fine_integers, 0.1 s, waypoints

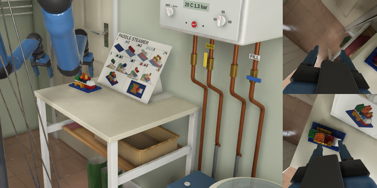R 574 117 85, 29 12 -95, 38 -93 0, 53. L 526 383 42, 32 12 -94, 33 -94 -1, 72. Base. Camera -801 -1161 677, 78 52 -35, 56 -82 2
57388,11671,8460,-29819,-5862,-4806,5290,52607,38293,4216,-29912,-5061,-5178,7243,0,0,0

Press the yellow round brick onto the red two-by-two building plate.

57388,11727,9686,-29876,-5827,-4688,6036,52550,38309,4227,-29938,-4950,-5151,7242,9,0,-1
